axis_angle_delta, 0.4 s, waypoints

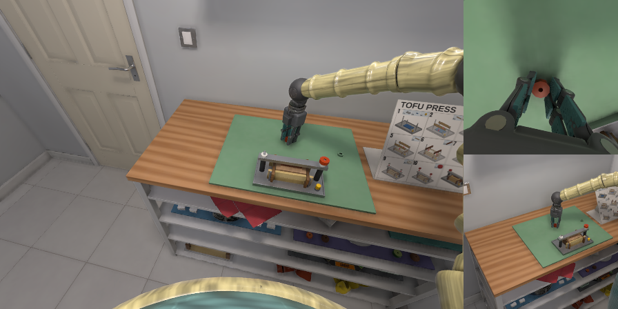R 872 -220 35, 0 0 -100, -82 -57 0, 28. Base. Camera 132 3 640, 71 3 -70, 5 -100 0

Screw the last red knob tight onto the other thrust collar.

position: -0.2 0.2 1.4; rotation: -0.11 -0.79 -0.61 0.2; gripper: 2.6
base: 0.0 0.0 0.0
